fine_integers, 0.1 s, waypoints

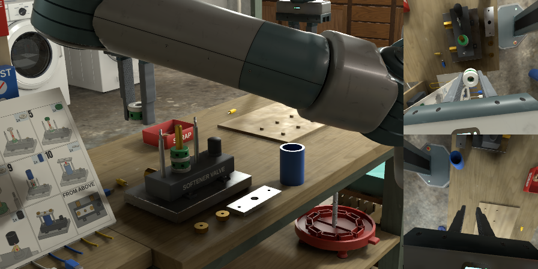R 526 -236 225, 0 0 -100, 100 -1 0, 32. L 568 270 223, -1 1 -100, -100 0 1, 43. Base. Camera -238 949 538, 65 -69 -32, -74 -68 -4
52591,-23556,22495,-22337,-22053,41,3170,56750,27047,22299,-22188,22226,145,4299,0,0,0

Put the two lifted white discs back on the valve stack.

52597,-23463,22513,-22453,-22015,-64,3170,57673,19602,22504,-22163,22212,-51,3311,53,57,4
